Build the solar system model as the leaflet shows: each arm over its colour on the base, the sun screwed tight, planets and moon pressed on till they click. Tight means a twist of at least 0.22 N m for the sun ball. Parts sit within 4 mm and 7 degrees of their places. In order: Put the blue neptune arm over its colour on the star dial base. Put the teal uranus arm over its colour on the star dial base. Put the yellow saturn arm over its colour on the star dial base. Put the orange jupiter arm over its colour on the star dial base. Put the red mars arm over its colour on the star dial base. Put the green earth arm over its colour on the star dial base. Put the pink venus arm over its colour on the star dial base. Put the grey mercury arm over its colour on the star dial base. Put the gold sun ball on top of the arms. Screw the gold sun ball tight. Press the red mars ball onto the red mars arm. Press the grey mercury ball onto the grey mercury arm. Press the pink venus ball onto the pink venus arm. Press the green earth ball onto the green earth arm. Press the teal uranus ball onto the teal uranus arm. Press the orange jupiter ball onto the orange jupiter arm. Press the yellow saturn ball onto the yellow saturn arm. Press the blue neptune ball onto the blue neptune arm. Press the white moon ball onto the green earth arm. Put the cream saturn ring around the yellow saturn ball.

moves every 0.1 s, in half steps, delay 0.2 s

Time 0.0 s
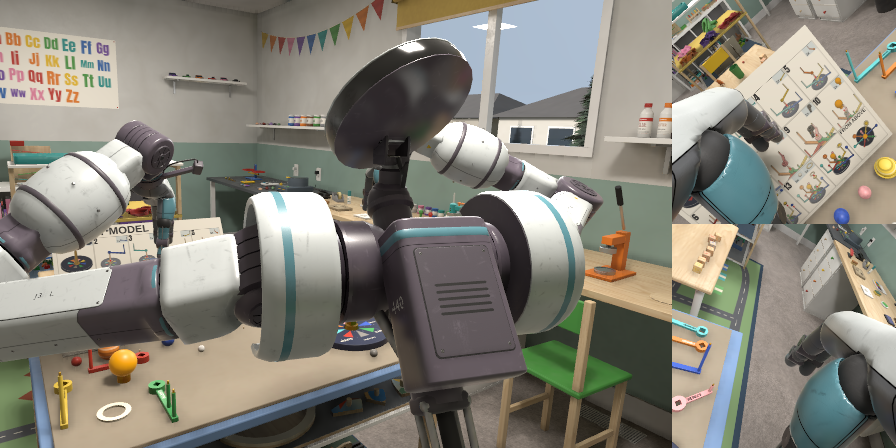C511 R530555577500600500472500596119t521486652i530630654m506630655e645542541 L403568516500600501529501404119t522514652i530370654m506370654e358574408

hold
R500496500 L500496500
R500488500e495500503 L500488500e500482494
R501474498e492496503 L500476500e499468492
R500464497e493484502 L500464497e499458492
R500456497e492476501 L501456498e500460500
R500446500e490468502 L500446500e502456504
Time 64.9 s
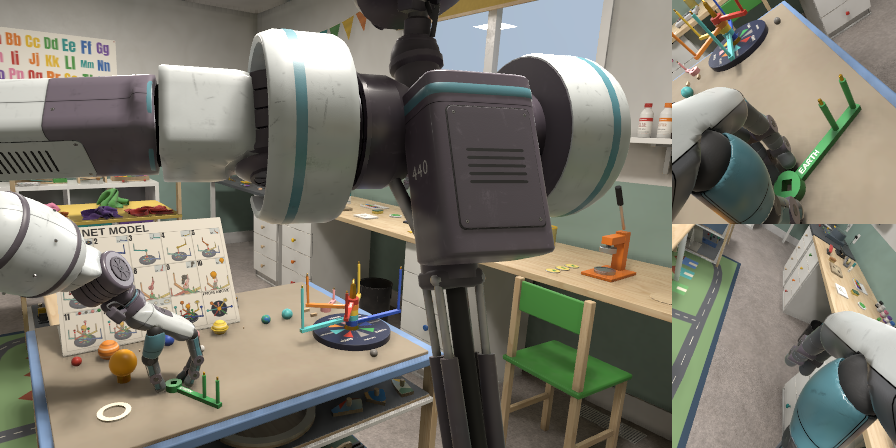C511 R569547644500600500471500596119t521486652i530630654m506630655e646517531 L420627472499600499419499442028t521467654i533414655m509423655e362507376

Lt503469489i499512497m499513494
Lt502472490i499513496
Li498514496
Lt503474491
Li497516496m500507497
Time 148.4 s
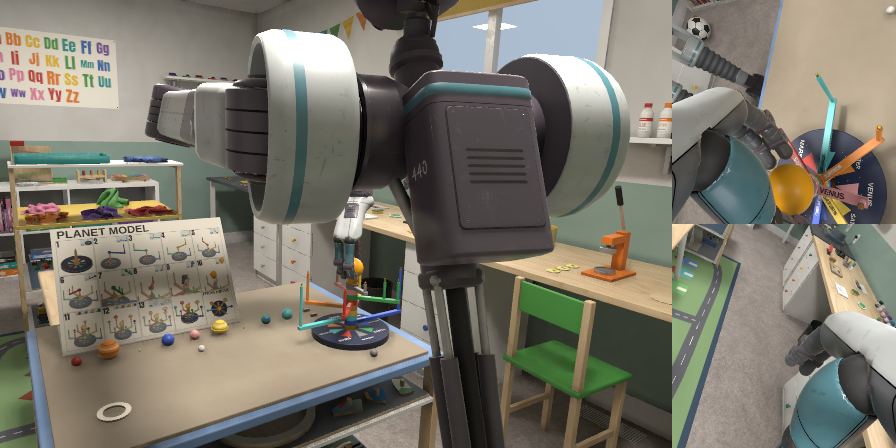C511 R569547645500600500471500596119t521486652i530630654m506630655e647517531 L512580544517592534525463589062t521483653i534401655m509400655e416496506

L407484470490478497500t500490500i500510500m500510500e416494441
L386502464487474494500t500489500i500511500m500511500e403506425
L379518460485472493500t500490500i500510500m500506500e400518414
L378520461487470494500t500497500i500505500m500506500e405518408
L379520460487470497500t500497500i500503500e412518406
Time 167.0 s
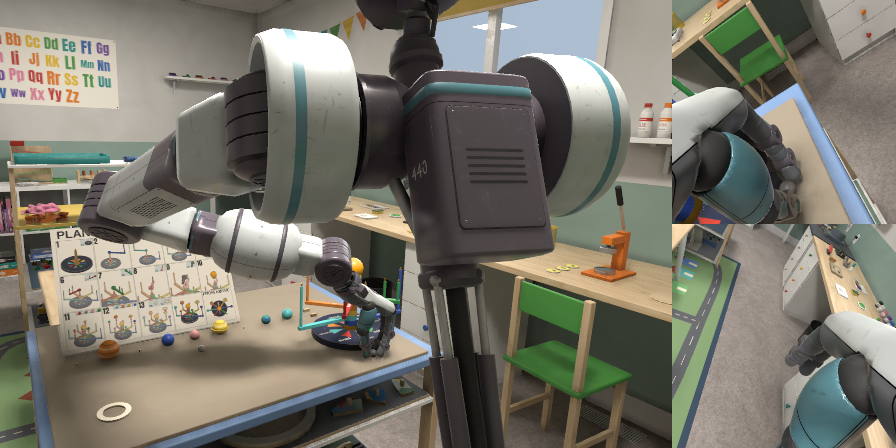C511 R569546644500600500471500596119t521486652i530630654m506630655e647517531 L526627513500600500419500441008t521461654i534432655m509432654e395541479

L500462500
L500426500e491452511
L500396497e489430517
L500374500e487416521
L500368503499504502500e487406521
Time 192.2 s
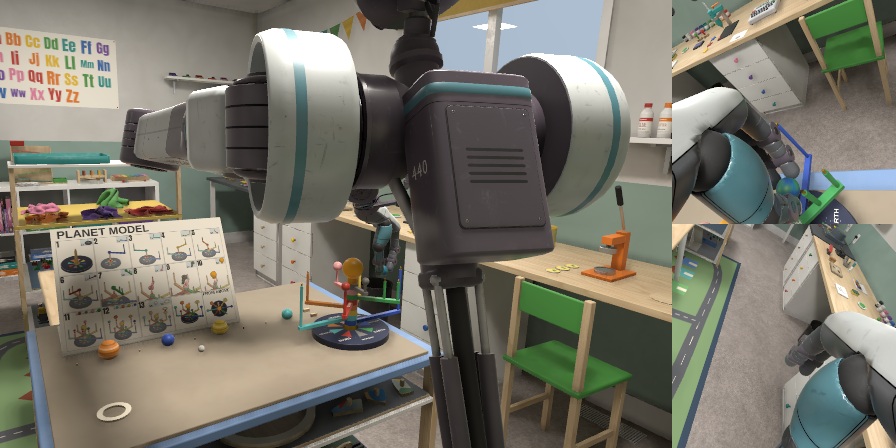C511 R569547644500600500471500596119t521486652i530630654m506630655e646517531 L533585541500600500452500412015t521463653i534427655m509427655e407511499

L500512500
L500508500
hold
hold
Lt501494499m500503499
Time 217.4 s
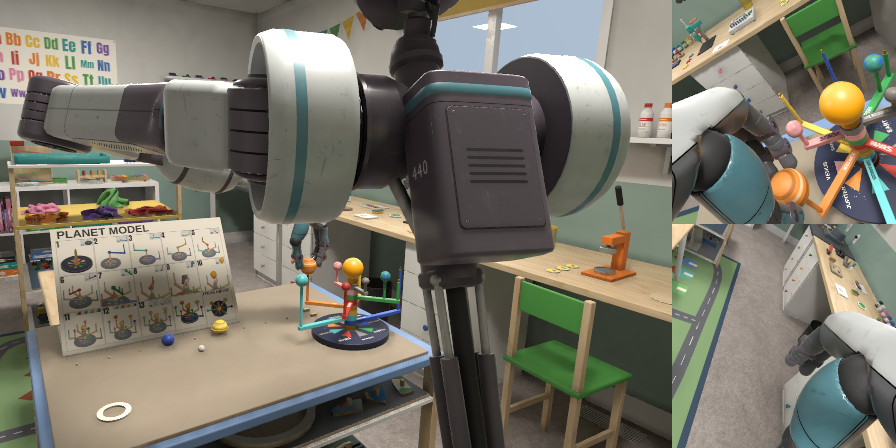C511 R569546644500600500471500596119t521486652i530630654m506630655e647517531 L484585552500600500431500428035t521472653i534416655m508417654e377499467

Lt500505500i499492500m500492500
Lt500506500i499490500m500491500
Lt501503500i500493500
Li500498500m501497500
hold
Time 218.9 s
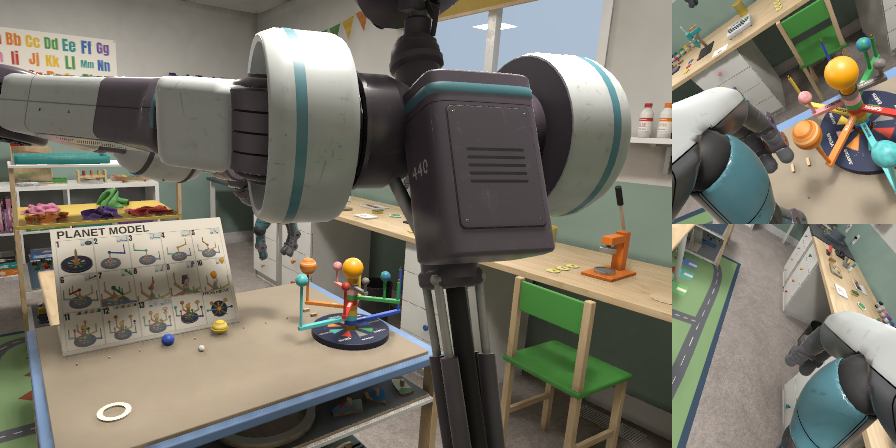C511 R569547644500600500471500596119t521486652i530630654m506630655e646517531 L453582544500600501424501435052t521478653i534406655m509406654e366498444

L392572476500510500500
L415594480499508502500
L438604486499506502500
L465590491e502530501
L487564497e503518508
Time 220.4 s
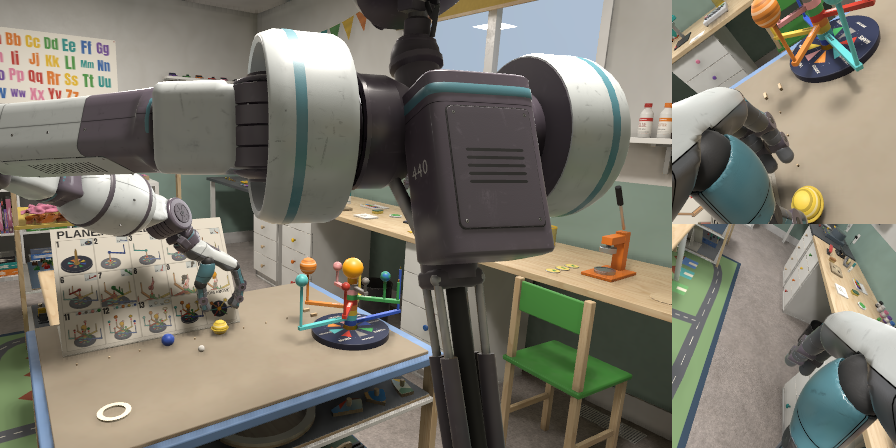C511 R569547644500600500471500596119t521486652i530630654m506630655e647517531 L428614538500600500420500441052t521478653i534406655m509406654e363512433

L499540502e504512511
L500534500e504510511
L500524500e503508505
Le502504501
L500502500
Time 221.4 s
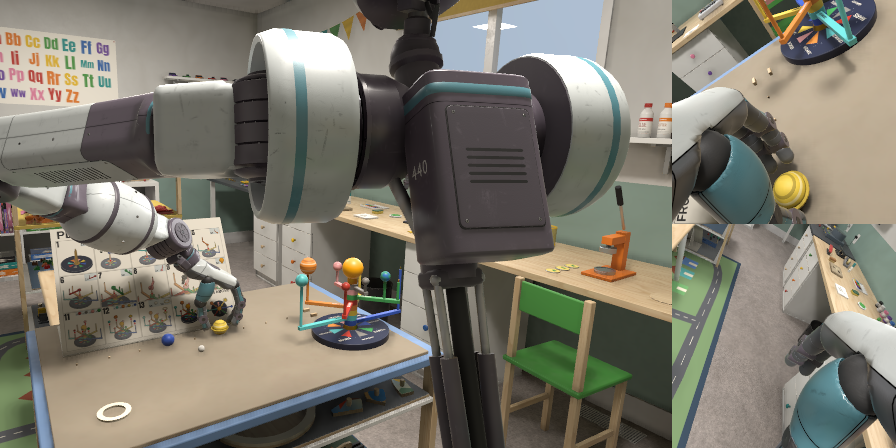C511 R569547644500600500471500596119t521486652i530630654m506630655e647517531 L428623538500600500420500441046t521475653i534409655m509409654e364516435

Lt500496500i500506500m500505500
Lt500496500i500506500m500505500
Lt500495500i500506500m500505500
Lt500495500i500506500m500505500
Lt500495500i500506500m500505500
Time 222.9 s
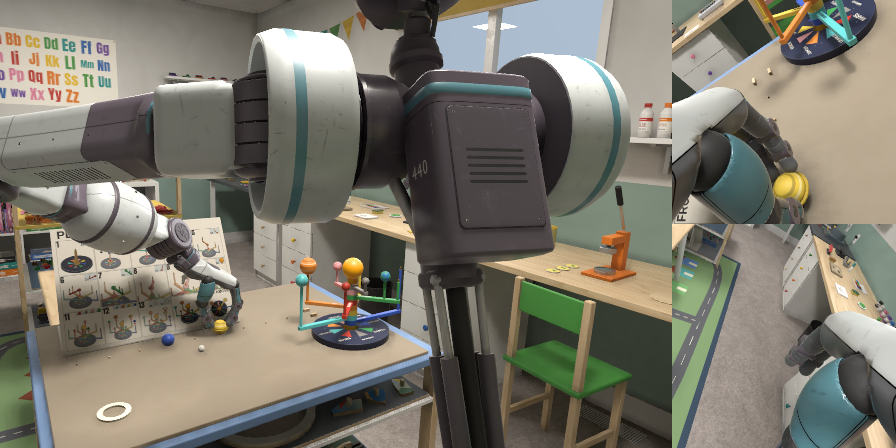C511 R569547644500600500471500596119t521486652i530630654m506630655e647517531 L428623538500600500420500441027t521466653i533421655m509418655e364516435

L505464504
L525448526
L552446550e514478551
L575446572e525474582
L585450583e533478594
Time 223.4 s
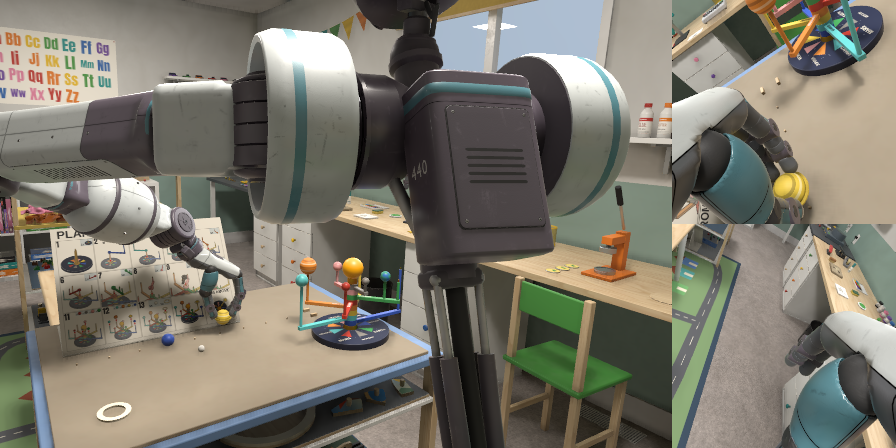C511 R569546644500600500471500596119t521486652i530630654m506630655e646517531 L434614543500600500420500441027t521467653i533421655m509418655e365513439

L589452587e539482596
L588450585e544480593
L591448578e548476591
L598448570e552474587
L605450558e553472582
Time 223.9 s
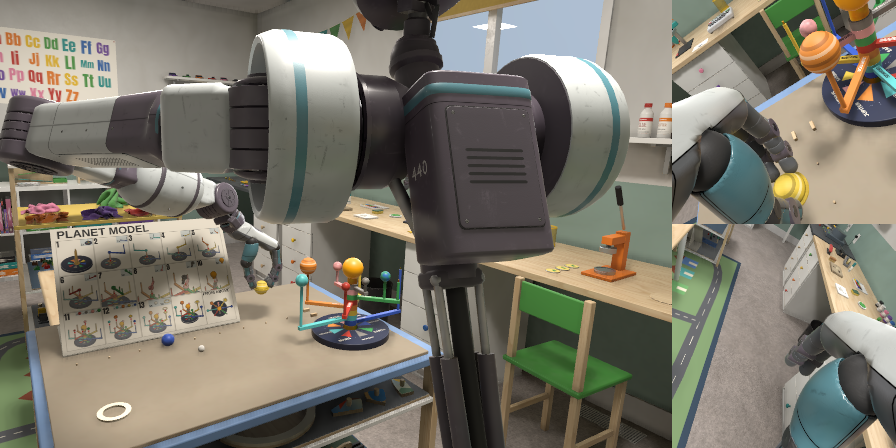C511 R569546645500600500471500596119t521486652i530630654m506630655e646517531 L456601565500600500420500441027t521467653i533421655m509418655e375507464

L611444552e556466576
L615450535e557466572
L617446526e559462566
L619450515e560462562
L620448513e564460560
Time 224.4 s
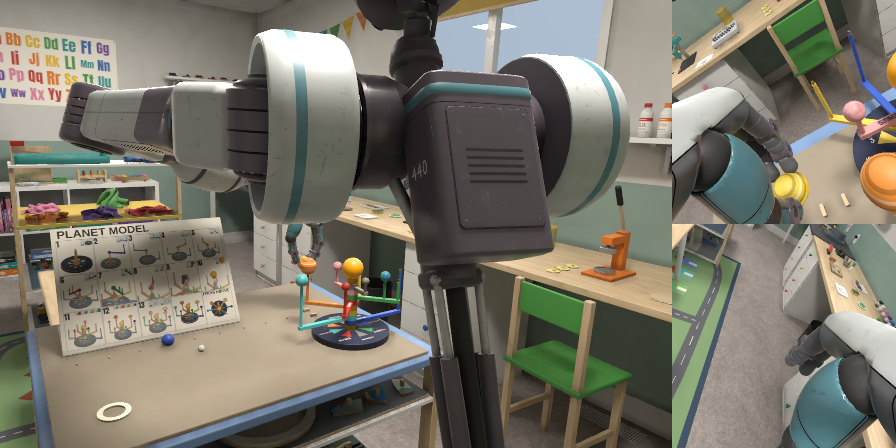C511 R569547645500600500471500596119t521486652i530630654m506630655e646517531 L486587577500600499420500441027t521467653i533421655m509418655e390498485

L618460509502500501500e568464558
L613470510e567474554
L584492509e554488541
L551514504
L520510504
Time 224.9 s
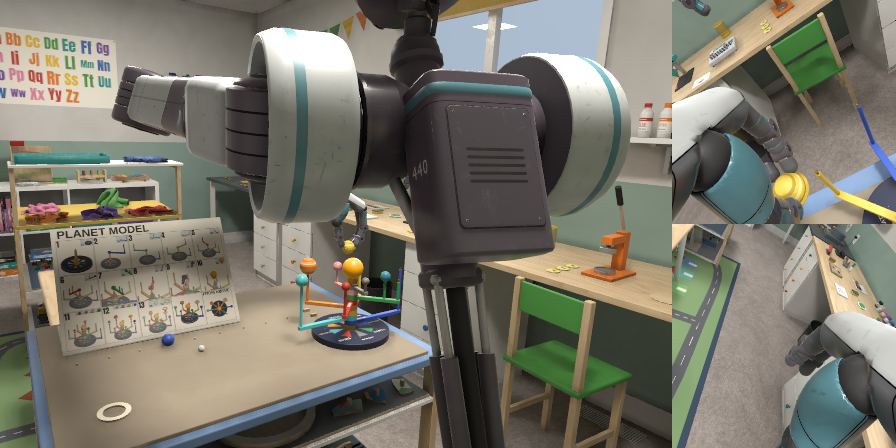C511 R570547644500600500471500596119t521486652i530630654m506630655e646517531 L516579580499600500419499441027t521467653i533421655m509418655e407491499

L504508498
hold
hold
hold
hold
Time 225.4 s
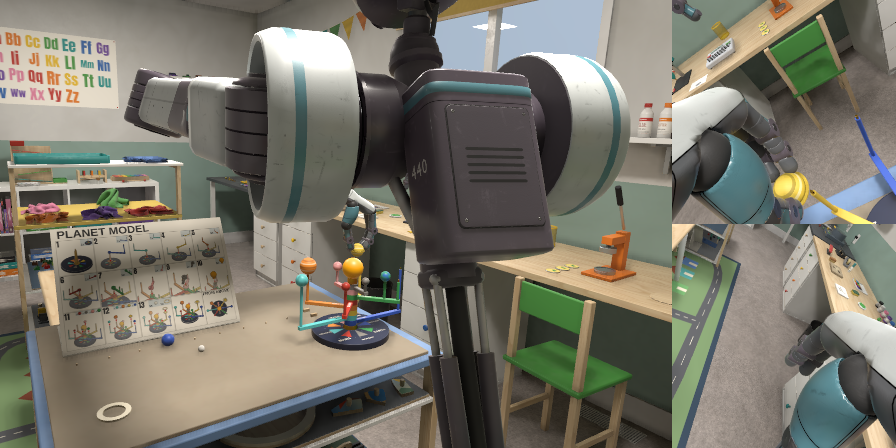C511 R569547644500600500471500596119t521486652i530630654m506630655e646516531 L517580580500600500419500441027t521467653i533421655m509418655e409491501

hold
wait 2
L508506494
L516514487
L515518489
L507516495
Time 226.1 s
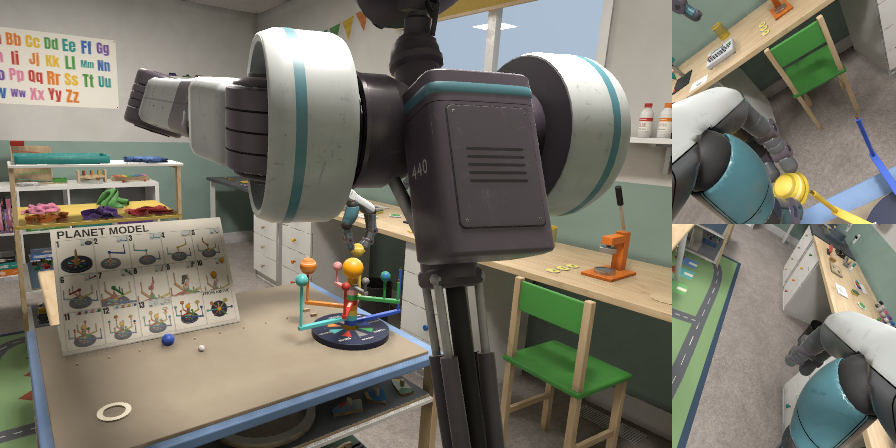C511 R569547644500600500471500596119t521486652i530630654m506630655e646516531 L519581580500600500420500441027t521467653i533421655m509418655e410492501

L503514497
L501512498
L500508500t501492499m500502499
L500508500t501491498
Lt501492498
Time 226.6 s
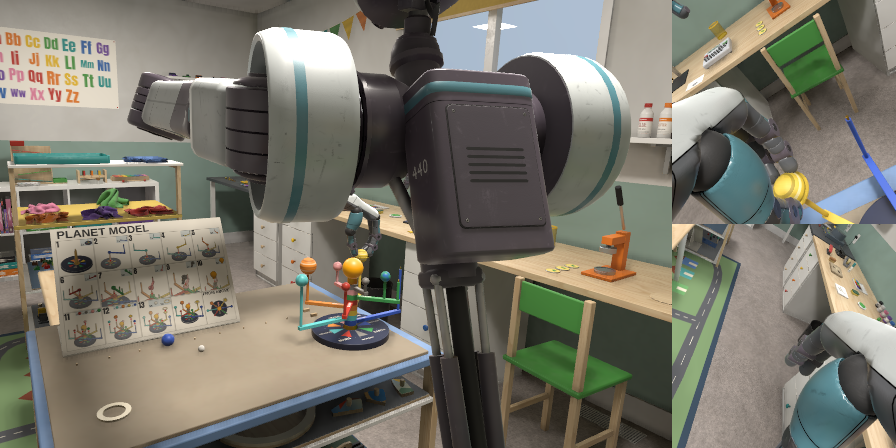C511 R569546644500600500471500596119t521486652i530630654m506630655e646516531 L520584578500600500419500441025t521466653i533421655m508421654e411493502

Lt501493499i500504499m500501500
Lt501490498i499506498m500502499
Lt502481495i499510497m500506498
Lt503471491i498514495m500511496
L500508500t504470491i498515495
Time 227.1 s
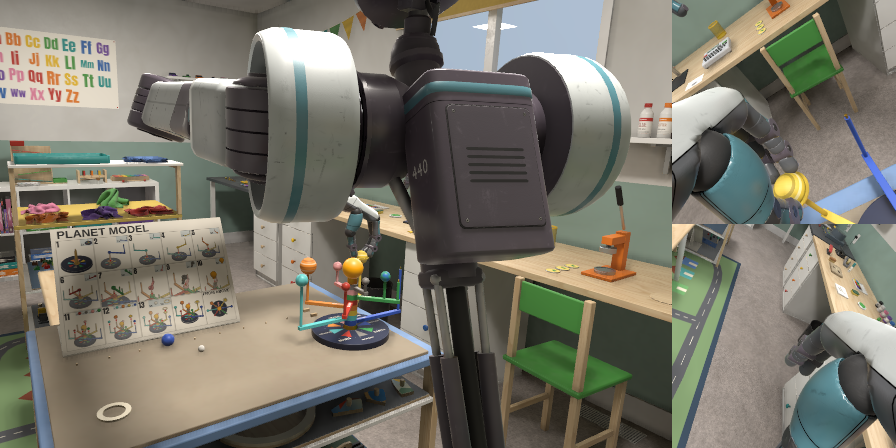C511 R569547644500600500471500596119t521486652i530630654m506630655e646516531 L520585578500600500419500441025t521466653i534422655m509421654e411493501

L500514500m499512496
L500520500e505506504
L500526500m499512495e505506504
Li497515495
hold
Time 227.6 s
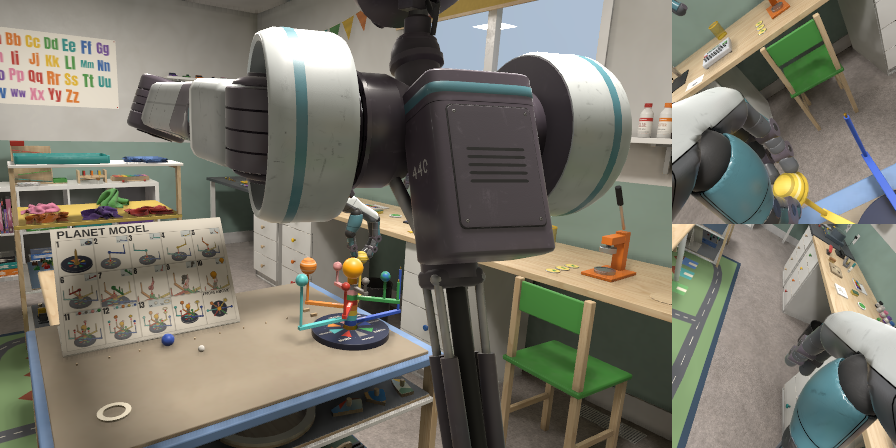C511 R569546644500600500471500596119t521486652i530630654m506630655e646516531 L520585578500600501419501441023t520465653i534422654m508421654e411493502

L499516502
L499508502
L499502502
L500498500
L502496501
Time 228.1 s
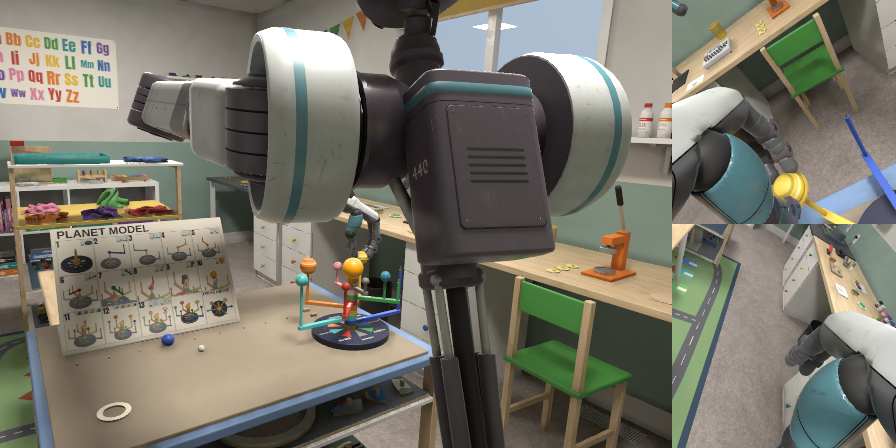C511 R569547644500600500471500596119t521486652i530630654m506630655e646517531 L520585578500600500419500441023t520465653i534422654m508421654e411493502

hold
Lt504474492i498513496m500511496
Lt504471490i498515495m500513495
hold
hold
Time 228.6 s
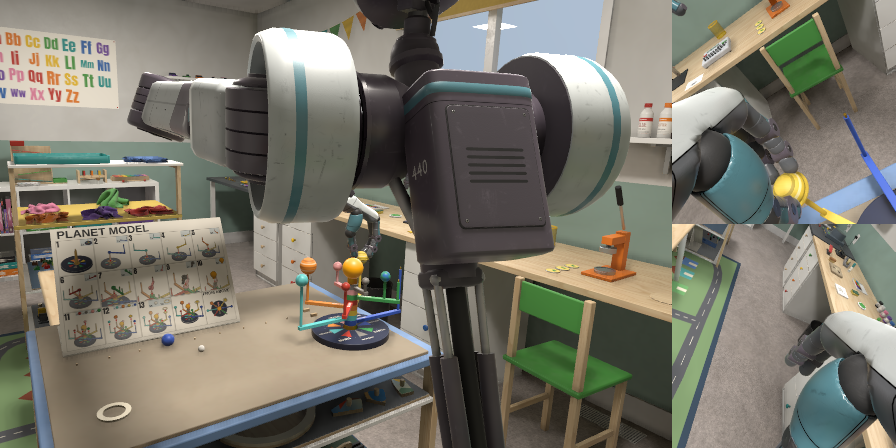C511 R569546644500600500471500596119t521486652i530630654m506630655e646516531 L520585578500600500420500441023t520465653i534422654m509421654e411493502

L500500500
L500506500
L502514501
L502522501
L500528500
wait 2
L499518502
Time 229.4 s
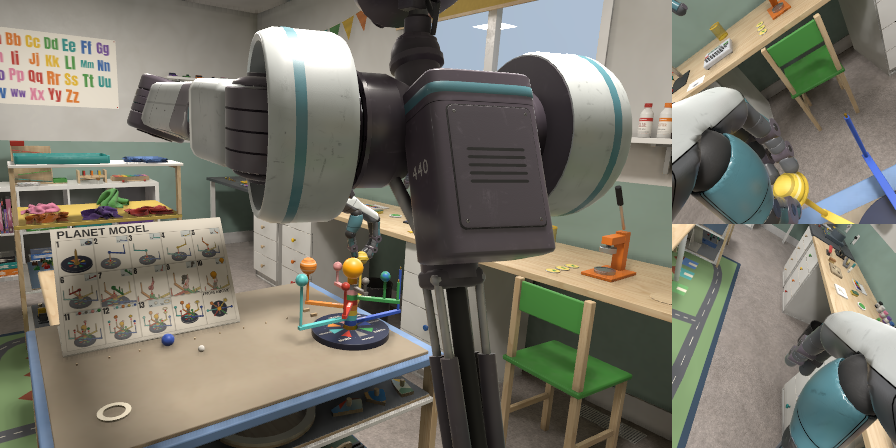C511 R569546644500600500471500596119t521486652i530630654m506630655e646516531 L520585578501600501420501441023t520465653i534423654m509421654e411494502

L497510500
L499504502e502494501
L499498502
L500496500
hold
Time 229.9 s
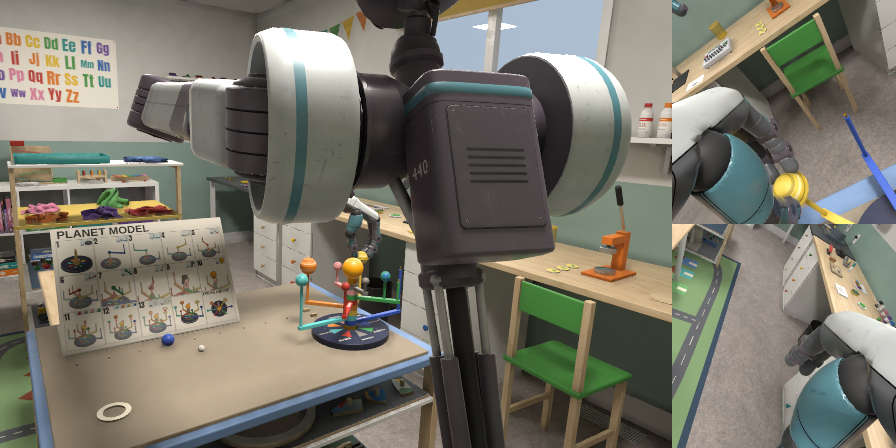C511 R569547644500600500471500596119t521486652i530630654m506630655e647517531 L520585578500600500420500441023t520465653i534423654m509421654e411493502

hold
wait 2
L500500500
L500508500
L500516500
L500524500
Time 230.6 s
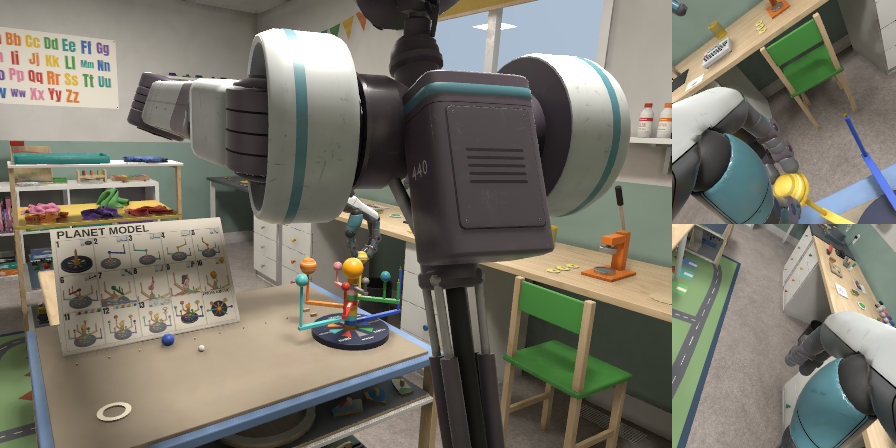C511 R569546644500600500471500596119t521486652i530630654m506630655e647517531 L520585578500600501420501441023t520465653i534423654m509421654e411493502

L499530502
L499530502
hold
L497520500
L497512500
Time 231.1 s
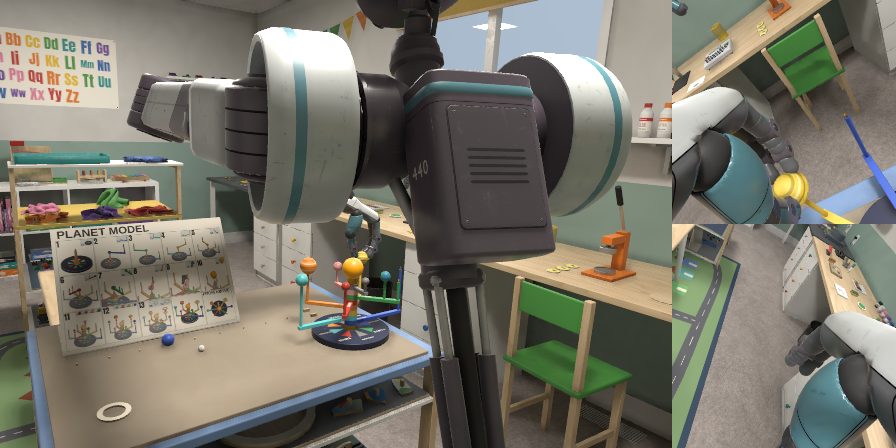C511 R569546644500600500471500596119t521486652i530630654m506630655e646517531 L520585578501600501420501441023t520465653i534423654m509421654e411494502

L499504502
L500498500e500494500
L500496500e500494500
Le504492501
hold
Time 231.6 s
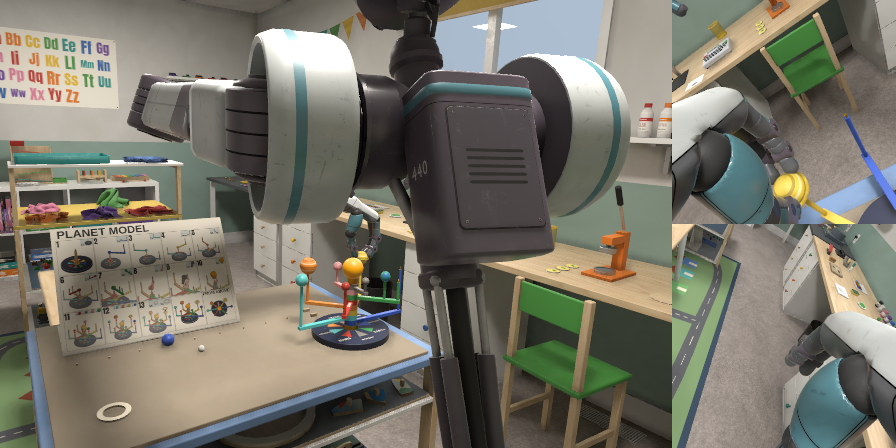C511 R569547644500600500471500596119t521486652i530630654m506630655e647517531 L520585578500600500420500441023t520465653i534423654m509421654e410493502

hold
L500498500
L500494500
hold
hold
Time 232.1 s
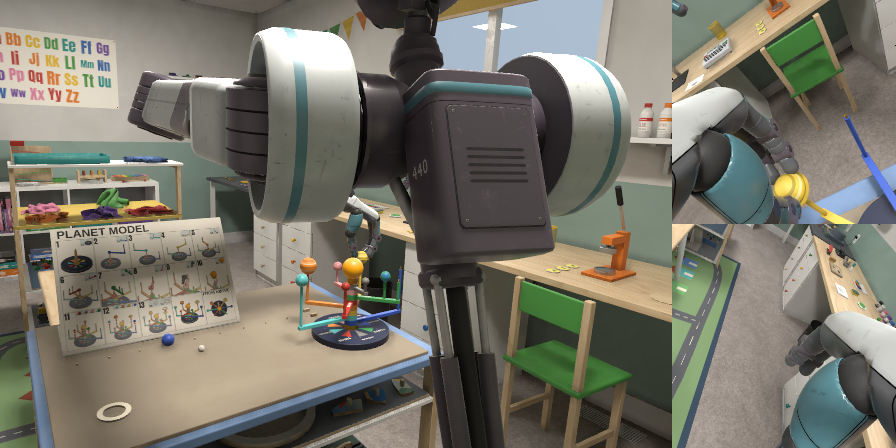C511 R569547644500600500471500596119t521486652i530630654m506630655e647516531 L520585578500600500420500441022t520465653i534423654m509421654e411493502

Lt503476493i498511497
Lt501484495i499507498m500511495
Lt501490497i499504499m500508497
Lt500496499i500501499m500502499
Lt500500499i500499500m500499500
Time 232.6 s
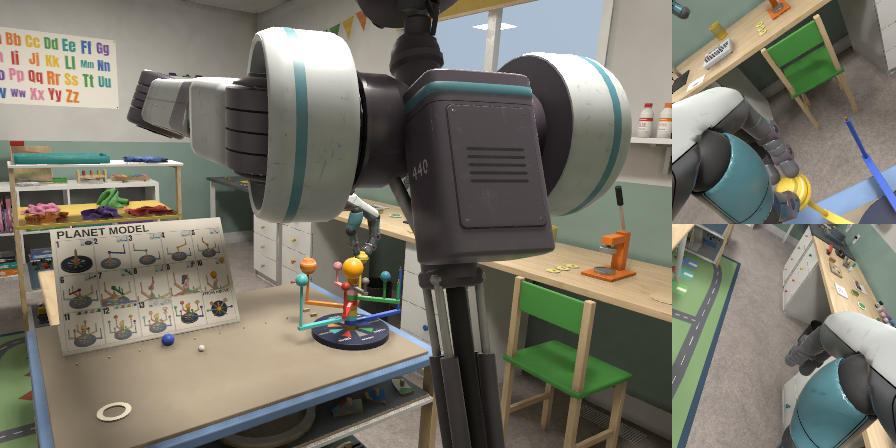C511 R569546644500600500471500596119t521486652i530630654m506630655e646516531 L520584578500600500420500441015t521460652i534427653m509422654e411492501

hold
Lt500500499i500499500m500498500
Li500498500m500498500
Lt500502500i500496500m500496500
Lt500507501i500489501m500493501
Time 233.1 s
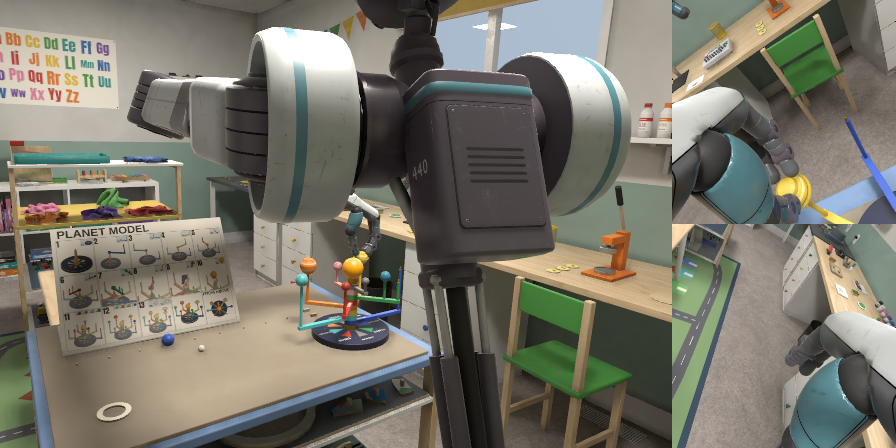C511 R569547644500600500471500596119t521486652i530630654m506630655e646516531 L520584578500600500419500441019t521462652i534426653m509420654e411492501

Lt500513502i500484501m500490501
Lt500518501i500485501m500489500
Lt500511501
L500500500t500504500i500496500
hold
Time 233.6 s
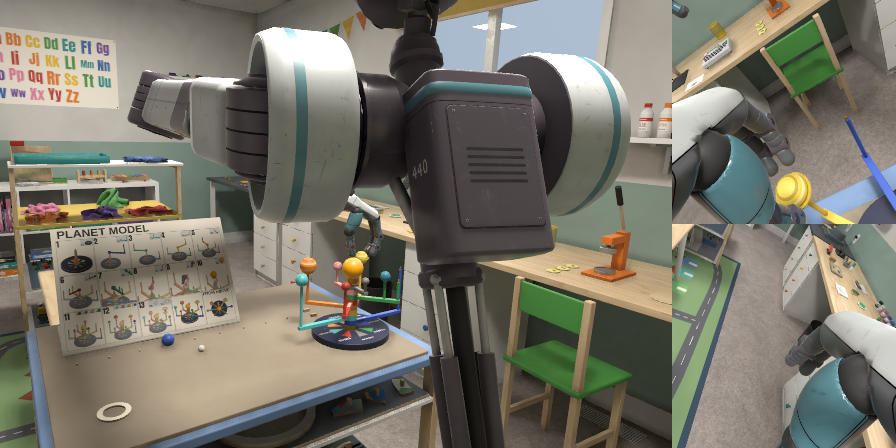C511 R569547644500600500471500596119t521486652i530630654m506630655e646516531 L520584578500600500419500441052t521479653i534407654m509407654e411492502

Lm500499500
L500502500
L500508500
L500516500
L501520498
L501518498
hold
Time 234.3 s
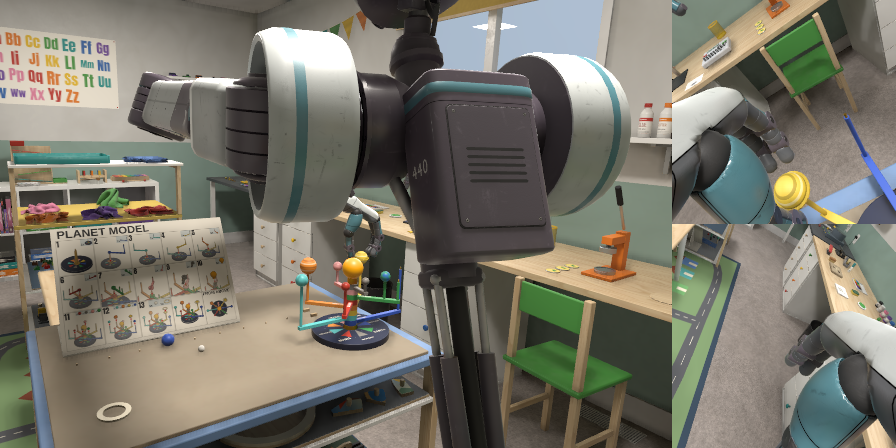C511 R569547644500600500471500596119t521486652i530630654m506630655e646516531 L520587578500600500419500441052t521478653i534406654m509406654e411494502

L498504499
Lt500498500i500501500m500501500
Lt500495500i500505500m500505500
hold
Lt500496500i500504500m500505500
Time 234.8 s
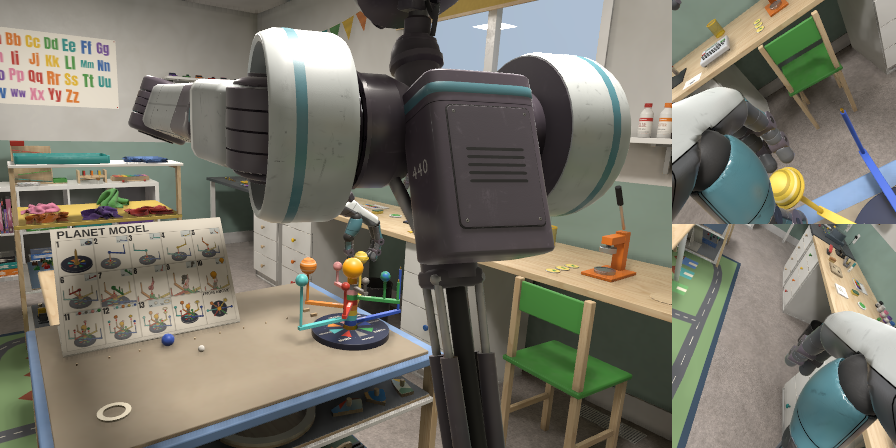C511 R569547644500600500471500596119t521486652i530630654m506630655e646516531 L520588578500600500419500441051t522477653i534407654m509406654e411495502

Lt500496500i500504500m500505500
Li500504500m500505500
Lt500501500i500504500m500505500
Li500501500m500499500
Lt500493499i499502500m500502499
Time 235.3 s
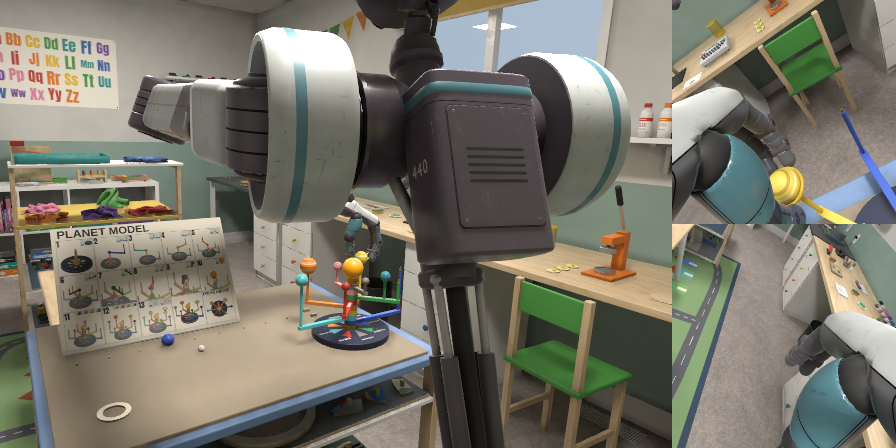C511 R569547644500600500471500596119t521486652i530630654m506630655e646516531 L520588578500600500419500441039t522474653i534414655m509414655e411495502

L500500500t501485497i499505499m500506498
Lt501480496i499508498m500509497
L500496500i499508498
L502494501t501481496i499509498m499509497
Lt501482496
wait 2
Lt501490498i499504499m500504499
